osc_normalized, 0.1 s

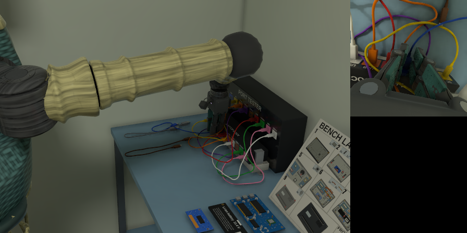R 878 -282 66, 5 6 -100, 62 78 8, 15. Base. Camera -471 -927 862, 76 47 -45, 53 -85 2

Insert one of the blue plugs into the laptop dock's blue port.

[0.000, 0.000, 0.000, 0.000, 0.000, 0.000, 0.47, 0.000, 0.000, 0.000]
